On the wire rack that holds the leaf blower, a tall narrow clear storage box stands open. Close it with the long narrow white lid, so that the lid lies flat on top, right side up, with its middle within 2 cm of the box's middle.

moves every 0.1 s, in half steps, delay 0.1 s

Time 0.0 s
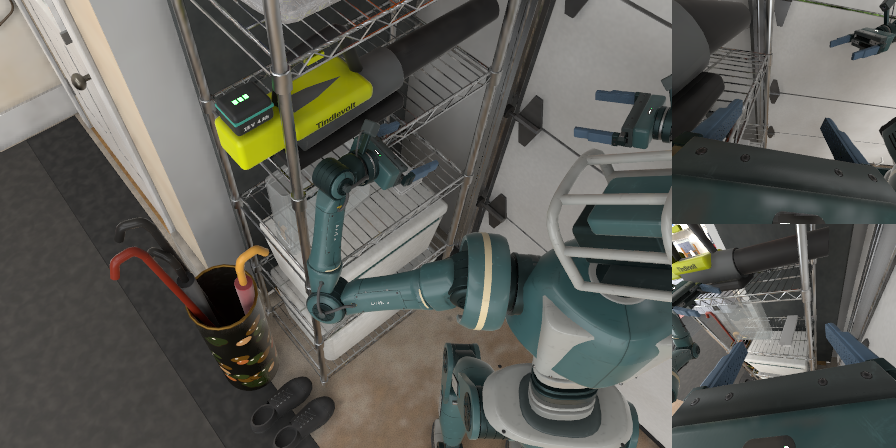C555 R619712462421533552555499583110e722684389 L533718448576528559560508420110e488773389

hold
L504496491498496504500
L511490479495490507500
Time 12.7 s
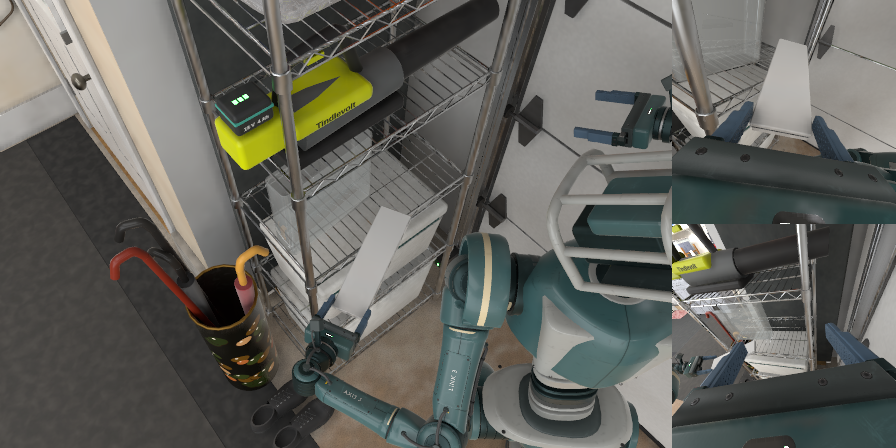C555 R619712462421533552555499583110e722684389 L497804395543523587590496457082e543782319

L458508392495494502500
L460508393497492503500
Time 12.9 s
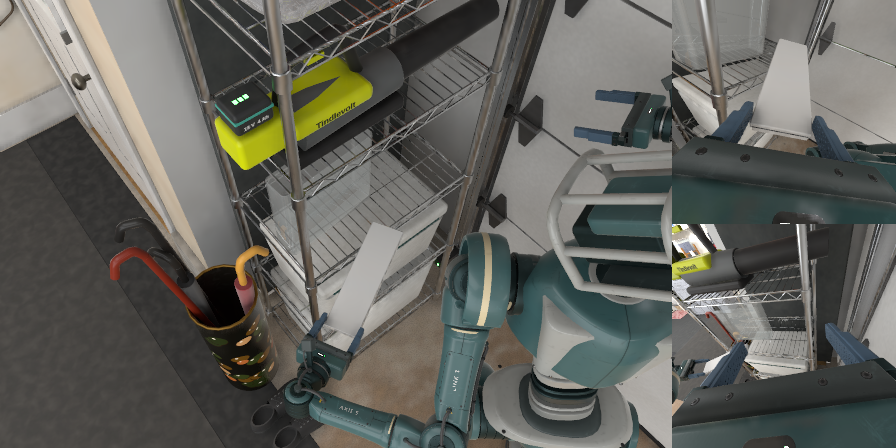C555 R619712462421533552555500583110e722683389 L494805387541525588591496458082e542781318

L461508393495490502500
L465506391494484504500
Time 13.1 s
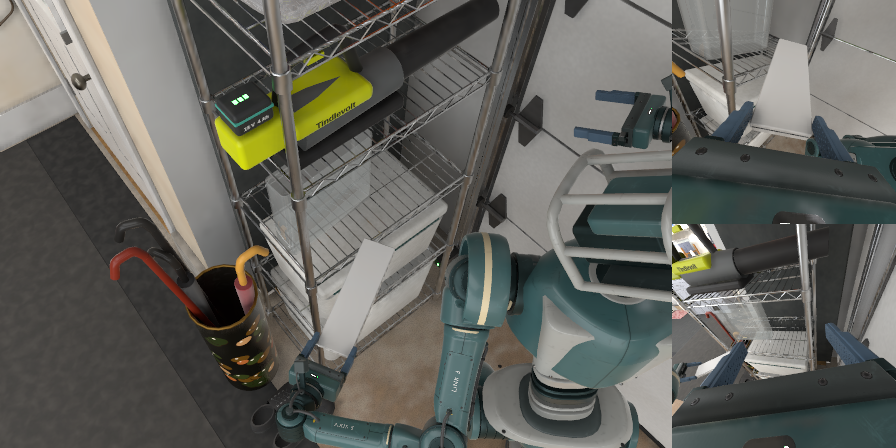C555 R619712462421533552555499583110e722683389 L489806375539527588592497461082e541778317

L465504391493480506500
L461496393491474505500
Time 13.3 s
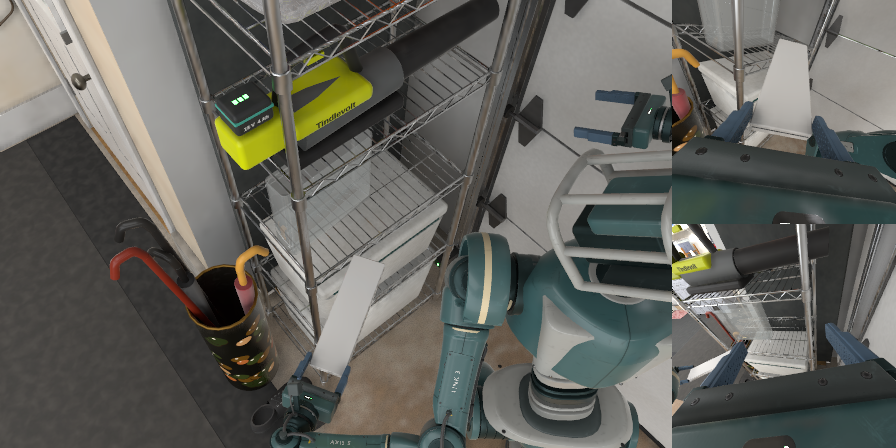C555 R619712462421533552555499583110e722683389 L485806364534530589594497466082e540775315

L453484403492470503500
L439462432495466502500
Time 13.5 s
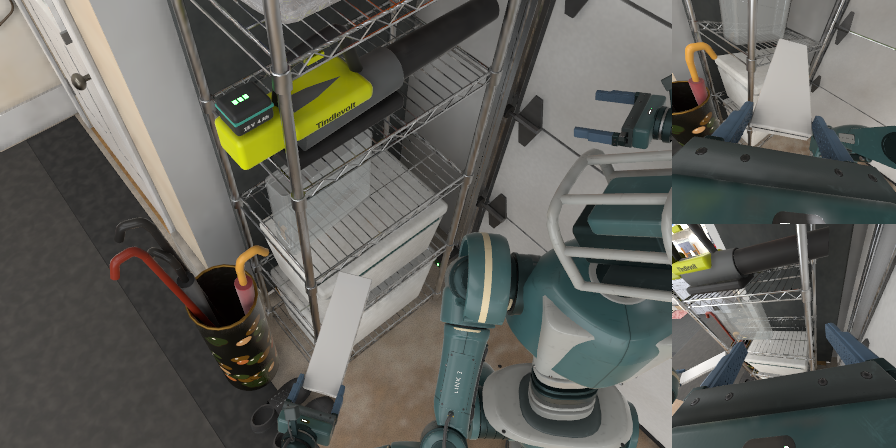C555 R619712462421533552555499583110e722683389 L482806352525533591597498474082e540772313

L426442465497466501500e486486497
L418428499500470500500e479500504
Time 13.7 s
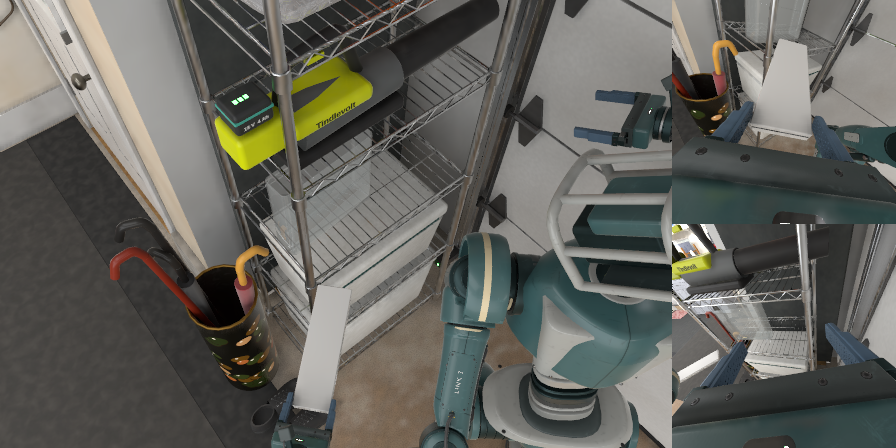C555 R619712461421533552555499583110e722683389 L476802344513535593599499486082e540769312

L418422525503474499500e473512513
L423422546503480499500e466516519
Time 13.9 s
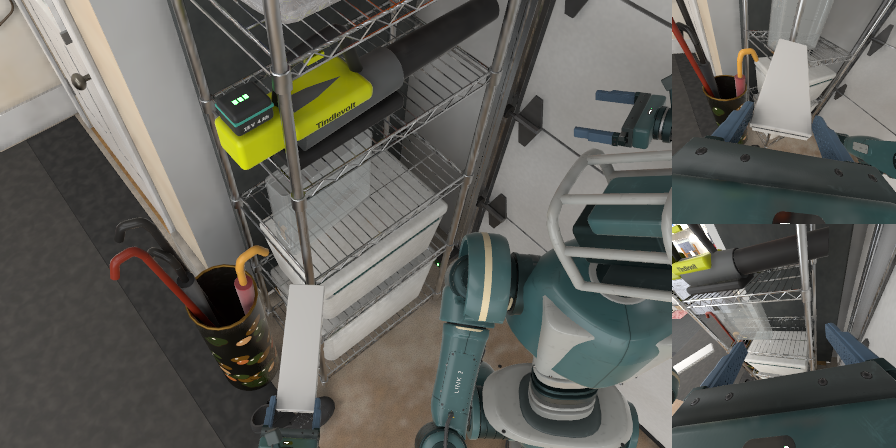C555 R619712462421533552555499583110e722684389 L465793344501536593600499499082e536769313

L429424557503484499500e459524526
L434428566503488499500e454520529
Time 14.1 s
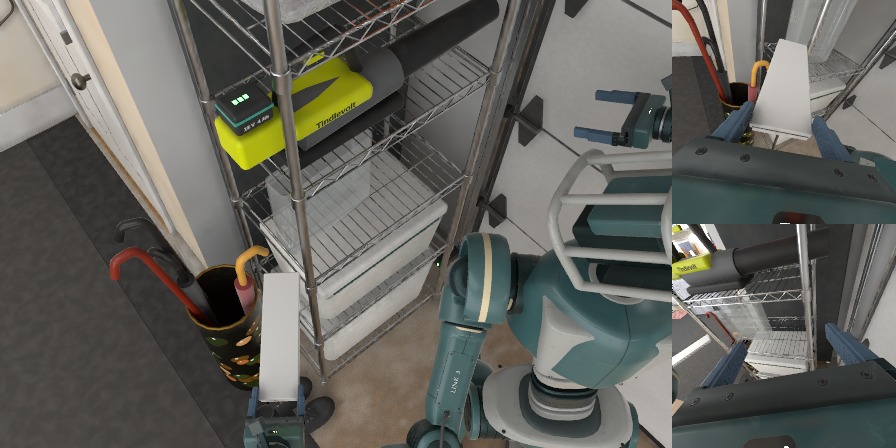C555 R619712462421533552555499583110e722683389 L457785349495535593600498506082e532771315

L440428573504492502500e448516531
L446430579504494502500e445512534
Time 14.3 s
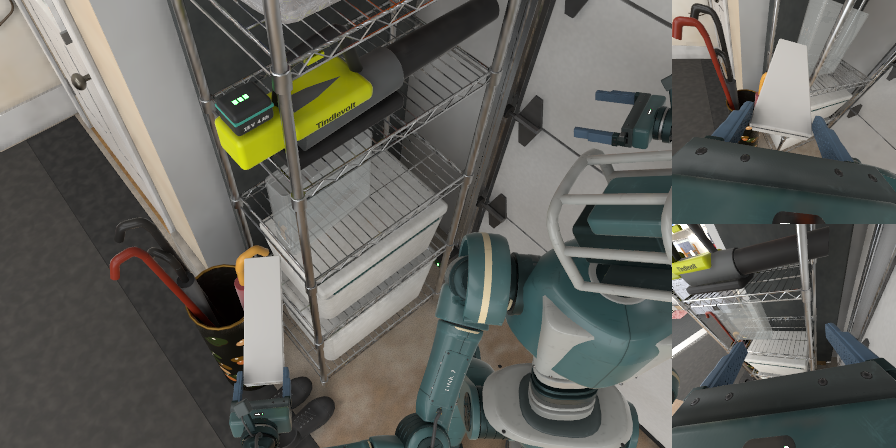C555 R619712462421533552555499583110e722683389 L452779354492535593600498509082e529772317

L451434582e440512540
L454436585502500501500e437500539
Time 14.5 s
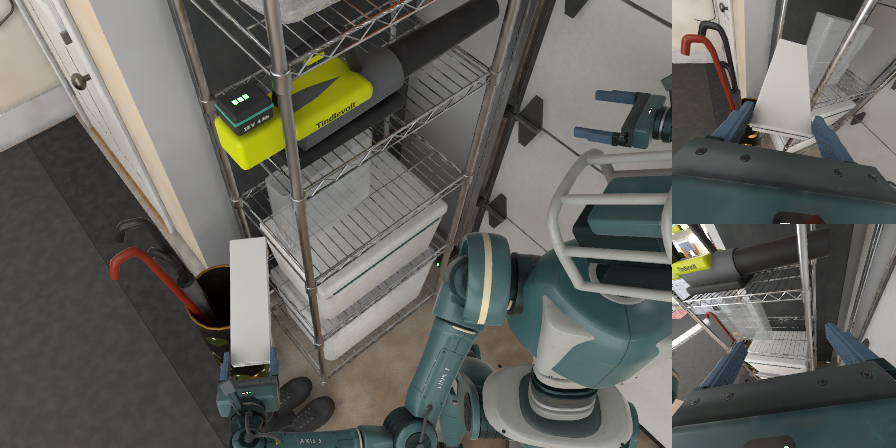C555 R619712462421533552555499583110e722683389 L445770365489534594599498512082e521774322

L459438589502504501500e433494542
L466440594502508501500e431492547
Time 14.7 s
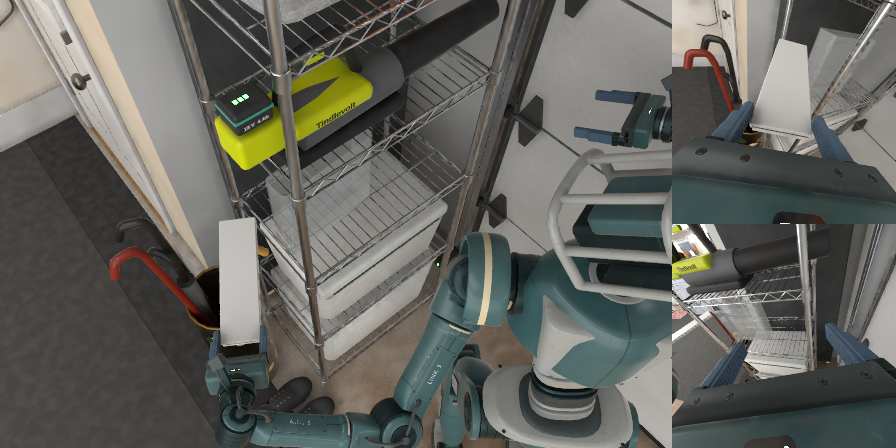C555 R619712462421533552555499583110e722683389 L441765371490534594599498512082e517773324

L471444596500512500500e434482546
L478450601499514502500e432480554
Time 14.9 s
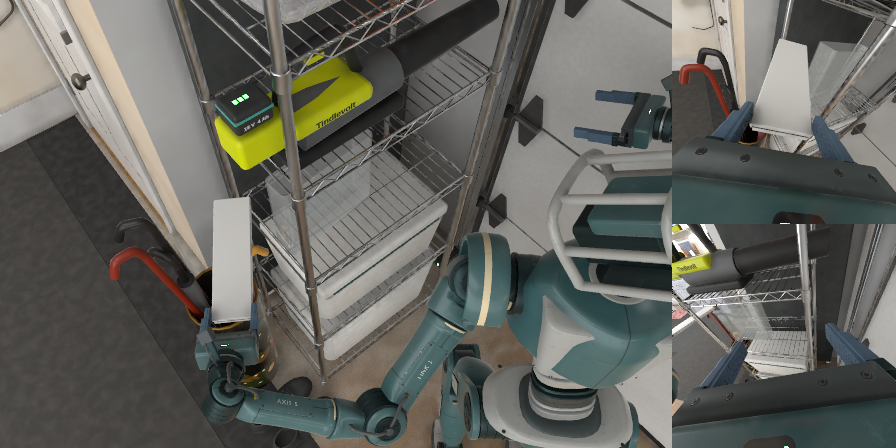C555 R619712462421533552555499583110e722684389 L437757383493533594600498508082e506771331

L484456603499518502500e435480564
L488460608499520502500e437474565
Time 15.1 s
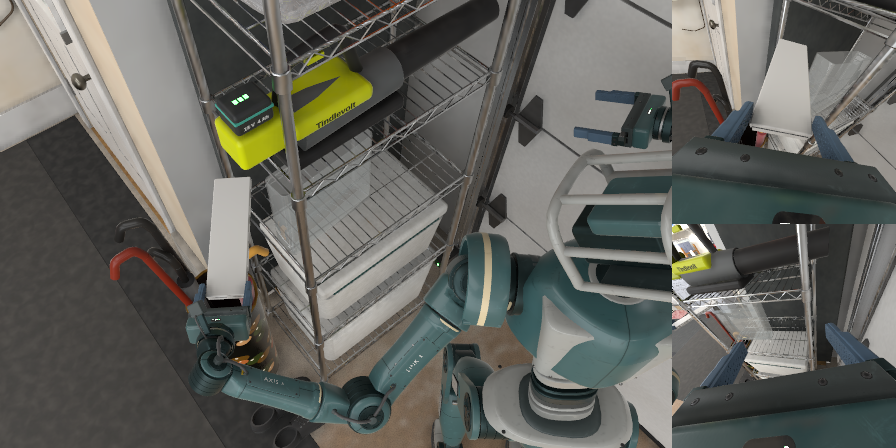C555 R619712461421533552555499583110e722683389 L435753394499534594600499502082e500769338

L492466609497522501500e440464562
L496476611496524500500
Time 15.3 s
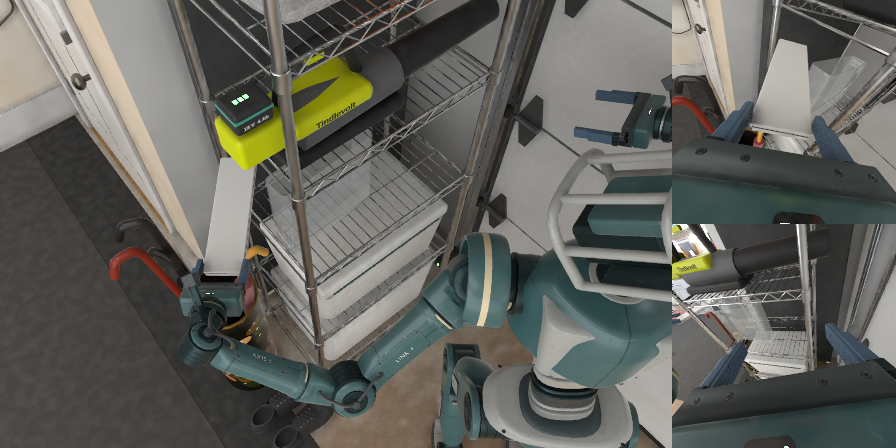C555 R619712462421533552555499583110e722683389 L434749402504534594600499496082e496767341

L498484610495522502500e449466572
L496492604493518501500e457474578
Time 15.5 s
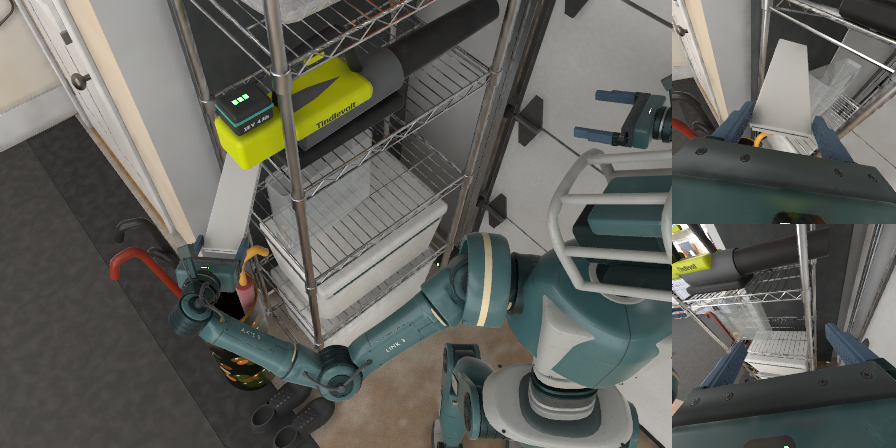C555 R619712462421533552555499583110e722683389 L433747414512536592599499487082e490763348

L494496593494514504500e468476567
L495500569495510502500
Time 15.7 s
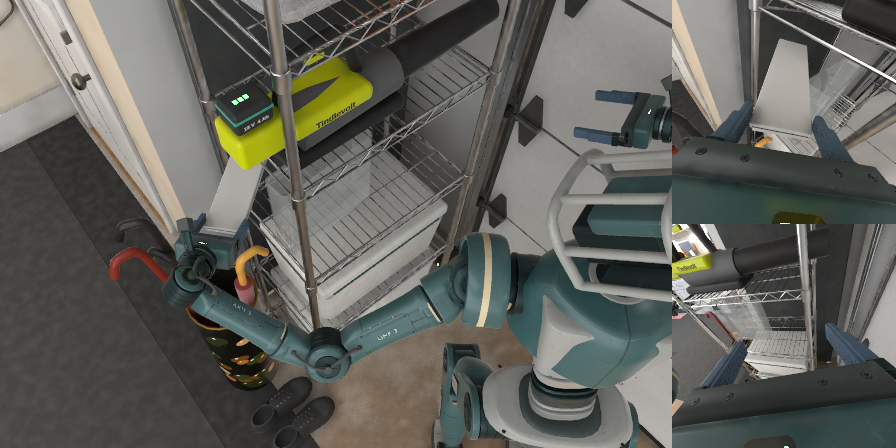C555 R619712462421533552555499583110e722683389 L433746425519539590598499480082e486760356

L498500547497506503500
L498500521
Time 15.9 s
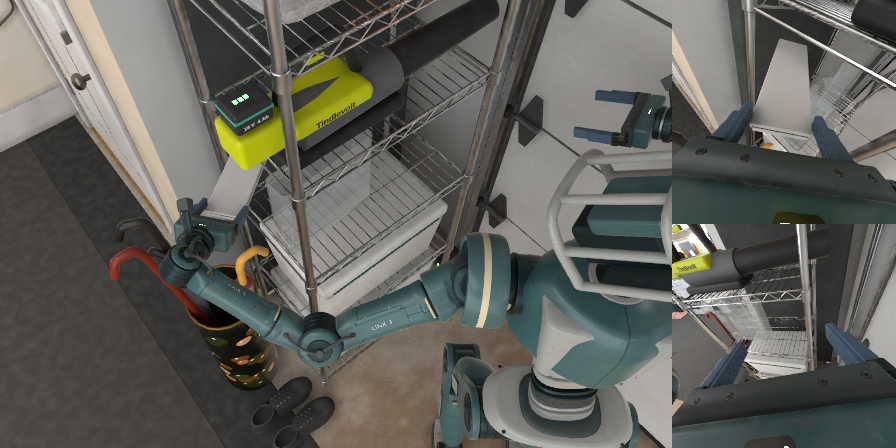C555 R619712462421533552555499583110e722684389 L432746433522541589597500476082e483757361

L500500506
hold
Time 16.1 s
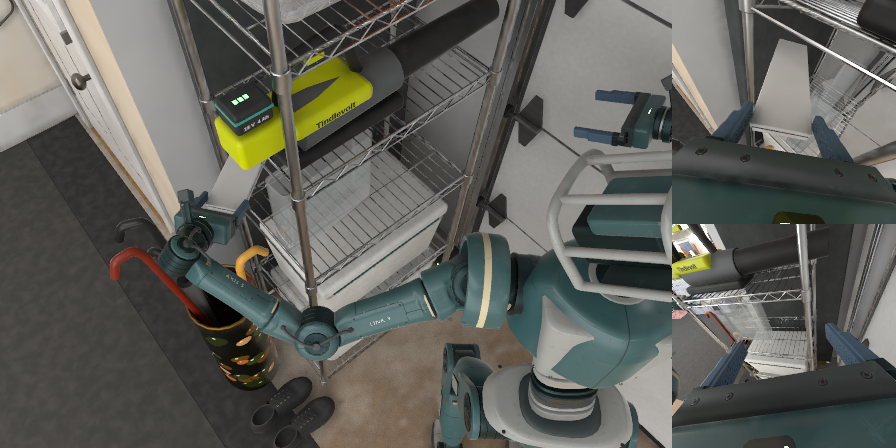C555 R619712462421533552555499583110e722684389 L432746436523542588597500475082e482756363

hold
hold
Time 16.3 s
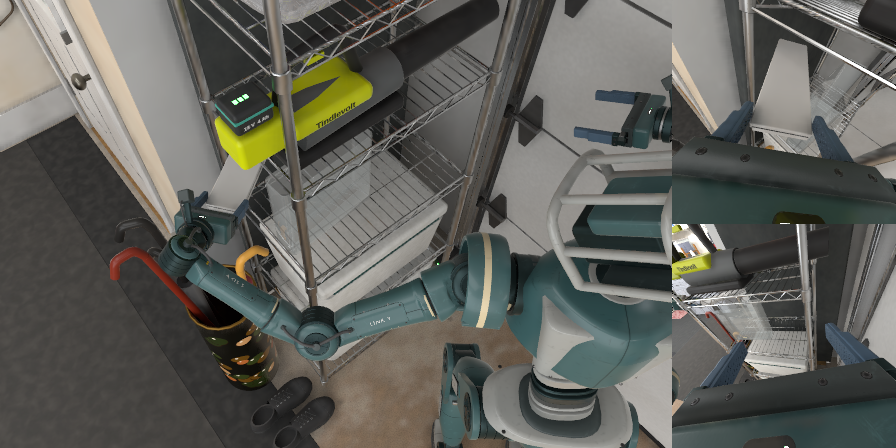C555 R619712462421533552555499583110e722684389 L432746436522542588597500475082e482756363

hold
hold
L499500497
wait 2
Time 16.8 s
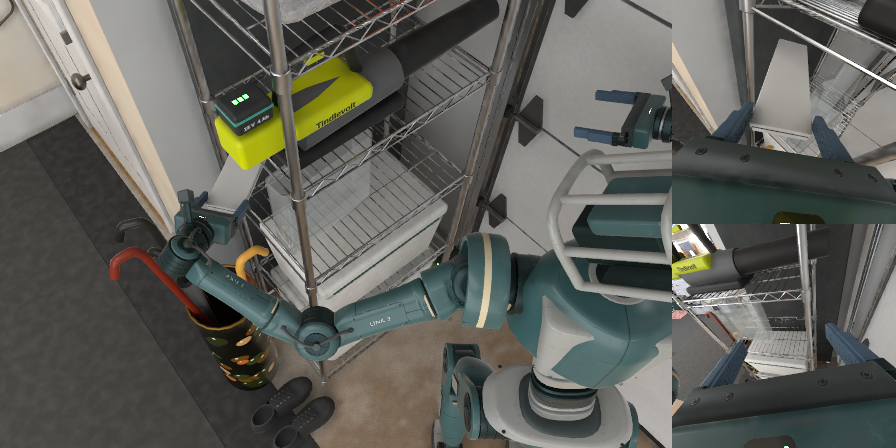C555 R619712462421533552555500583110e722684389 L432746436522542588597500475082e482756363

hold
L510498506501508498500
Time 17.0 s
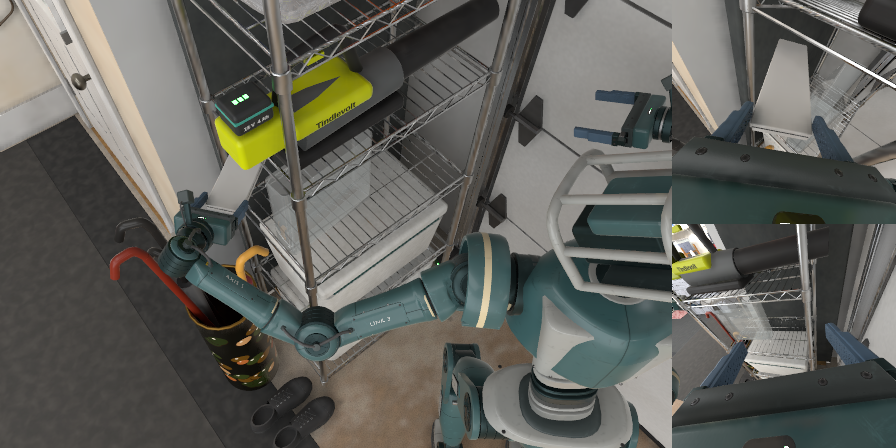C555 R619712462421533552555499583110e722684389 L432746436522542588597500475082e482756363

L522498515500516496500
L534496523500524496500
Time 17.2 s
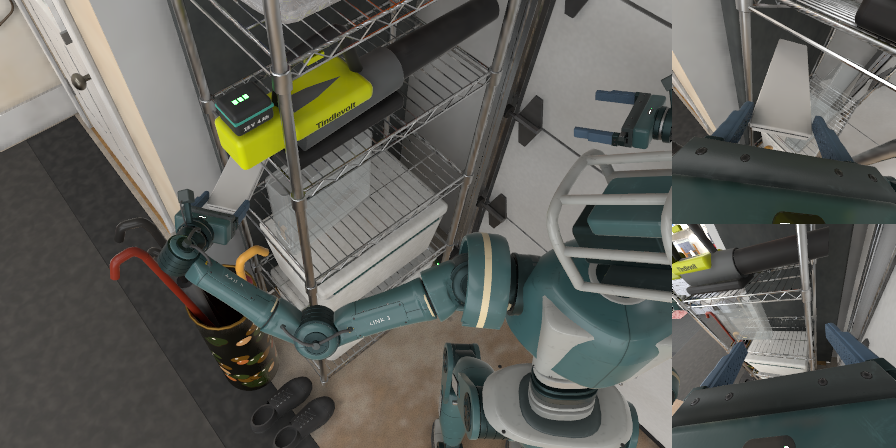C555 R619712461421533552555499583110e722684389 L433746437526541587596499472082e482756363

L541496527500528496500
L545496527500532494500
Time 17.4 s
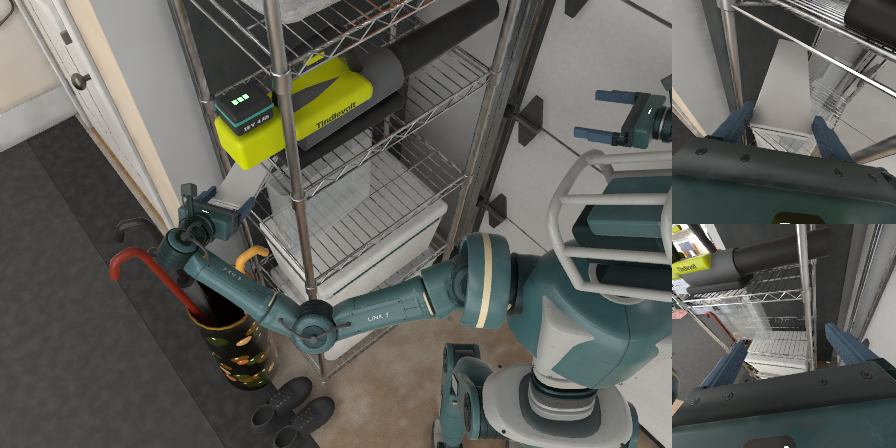C555 R619712462421533552555500583110e722684389 L437746439535541584593498463082e481755366

L545498527500532494500
L545498527499530493500
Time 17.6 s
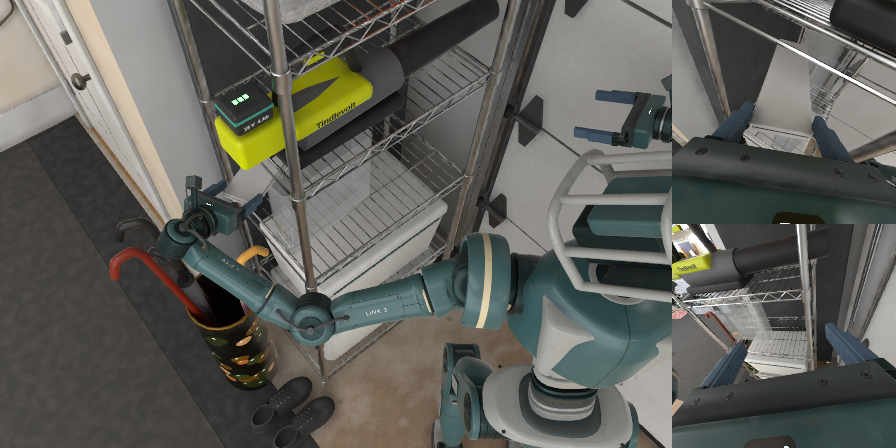C555 R619712462421533552555499583110e722684389 L442745442545540580588496452082e480753369

L546498530497530492500
L546500530496530494500
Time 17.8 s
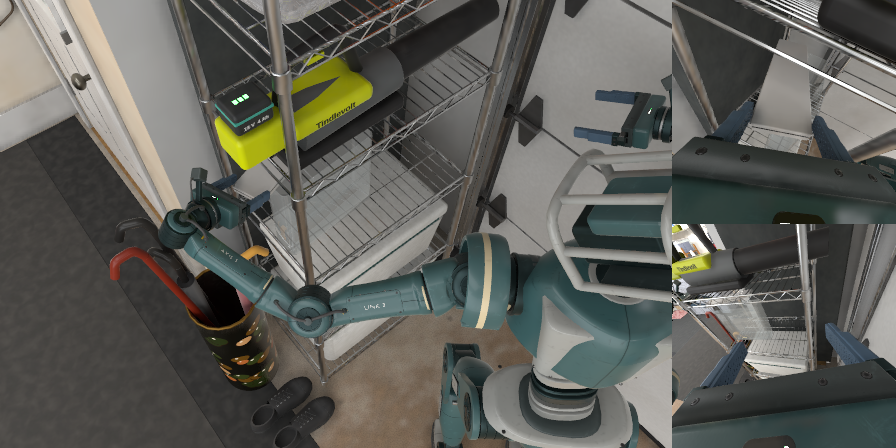C555 R619712462421533552555499583110e722684389 L447745445555539574582493443082e480751372

L545500527498530495500
L535500521498524495500
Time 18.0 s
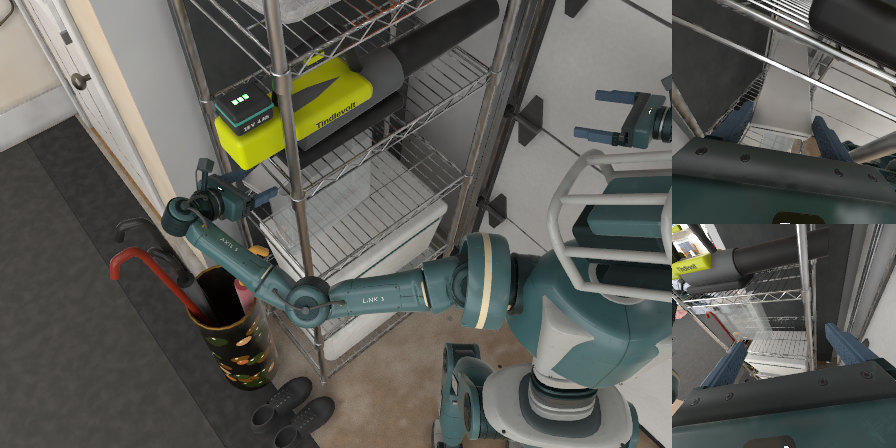C555 R619712462421533552555499583110e722684389 L452745448563539567575490434082e479749376

L524502514498516495500
L515508506499508497500
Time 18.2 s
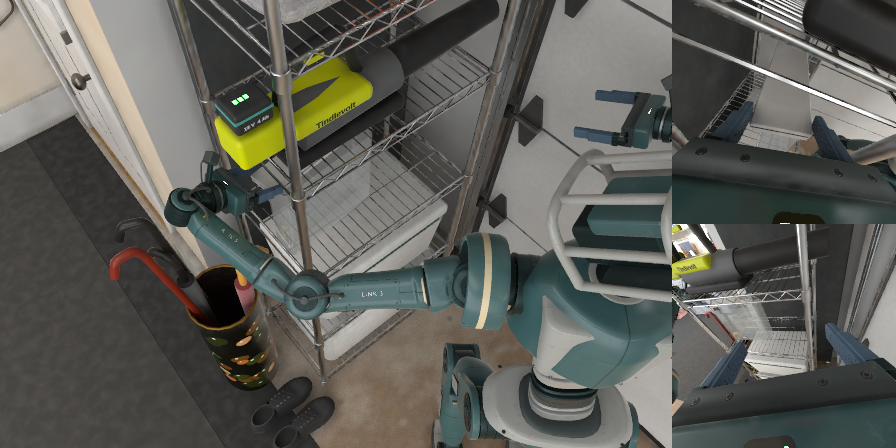C555 R619712462421533552555499583110e722684389 L455745450569538561569488429082e478746379

L510514497
L510512496
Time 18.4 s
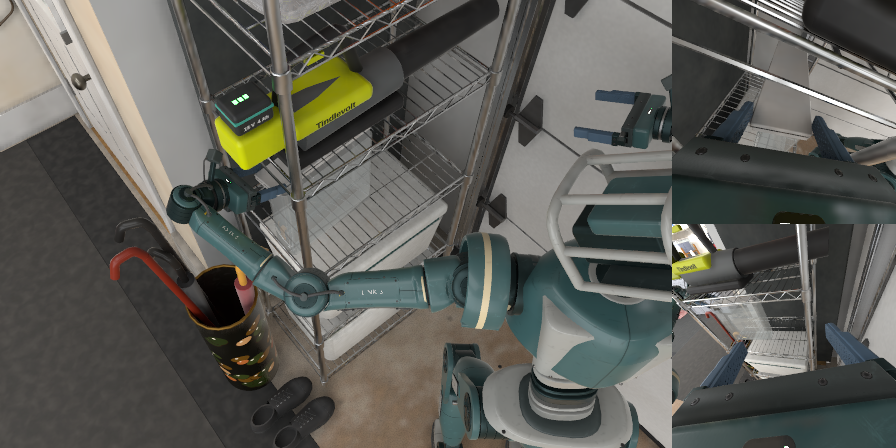C555 R619712462421533552555499583110e722684389 L456746451571538559567488427082e478746380

L512508496
L516502498
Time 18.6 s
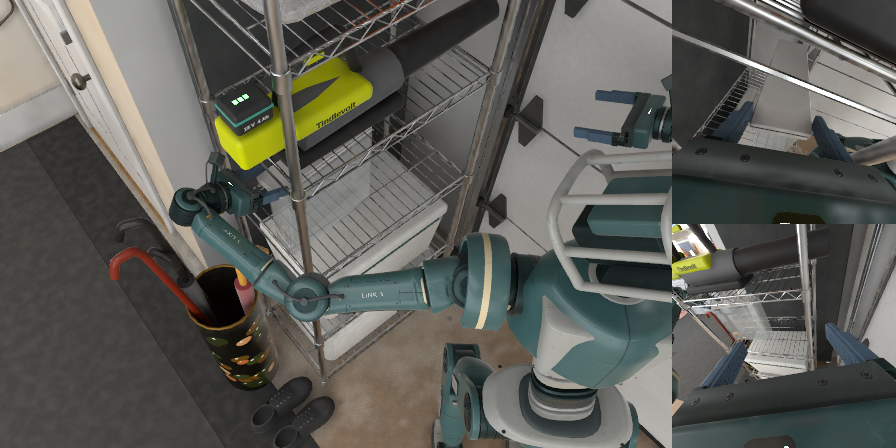C555 R619712462421533552555499583110e722684389 L458748450571538559567488427082e479748378

L518500499
L516500498503500503500
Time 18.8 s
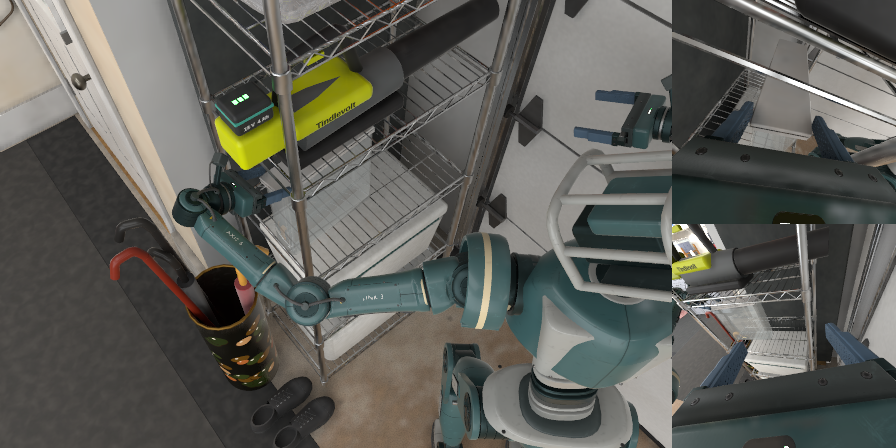C555 R619712462421533552555499583110e722684389 L459748450571538559568488427082e479749377

L512502498506500507500
L507504499507500509500
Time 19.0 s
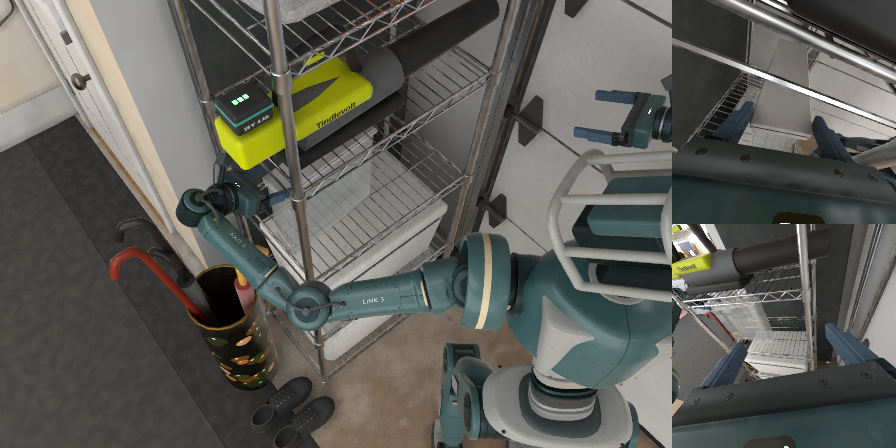C555 R619712462421533552555499583110e722684389 L461748450570539560568490427082e479751375

L503506497507502509500
L501508498507502509500
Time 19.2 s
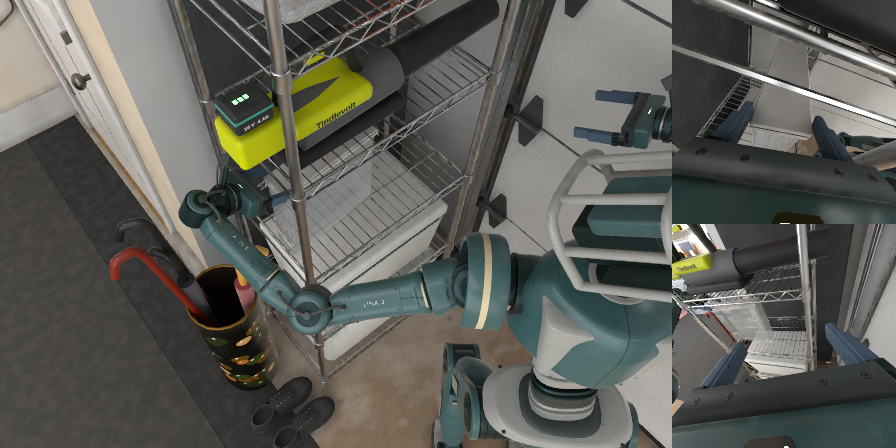C555 R619712462421533552555499583110e722684389 L461749450568540561568494427082e480752374

L501508498505502509500
L497506501
